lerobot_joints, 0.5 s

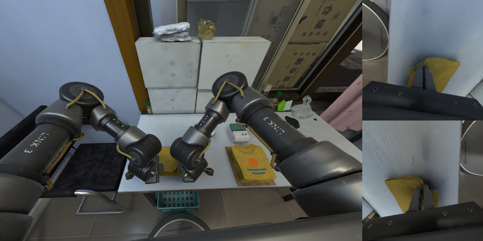R joints 93 -6 -124 128 -70 -37 135, 377 -50 52, 34 9 -94, -94 7 -34, 6. L joints 91 4 -122 130 -70 -38 123, 384 83 52, 31 -11 -94, 95 0 32, 3. Torso joints 703. Base. Camera 131 -7 651, 70 -7 -71, -9 -100 0
{"right_j1.pos": 92.8, "right_j2.pos": -5.6, "right_j3.pos": -124.3, "right_j4.pos": 127.9, "right_j5.pos": -70.1, "right_j6.pos": -36.8, "right_j7.pos": 135.4, "right_grip.pos": 6, "left_j1.pos": 90.6, "left_j2.pos": 4.1, "left_j3.pos": -121.7, "left_j4.pos": 130.4, "left_j5.pos": -69.9, "left_j6.pos": -38.2, "left_j7.pos": 123.2, "left_grip.pos": 3, "t1.pos": 703.4, "forward.pos": 0.0, "left.pos": 0.0, "turn_left.pos": 0.0}

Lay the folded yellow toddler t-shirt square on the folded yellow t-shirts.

{"right_j1.pos": 93.4, "right_j2.pos": -3.9, "right_j3.pos": -123.0, "right_j4.pos": 128.0, "right_j5.pos": -68.9, "right_j6.pos": -34.8, "right_j7.pos": 132.8, "right_grip.pos": 5, "left_j1.pos": 91.3, "left_j2.pos": 4.3, "left_j3.pos": -121.1, "left_j4.pos": 130.7, "left_j5.pos": -69.9, "left_j6.pos": -37.0, "left_j7.pos": 123.1, "left_grip.pos": 0, "t1.pos": 703.4, "forward.pos": 0.0, "left.pos": 0.0, "turn_left.pos": 0.0}
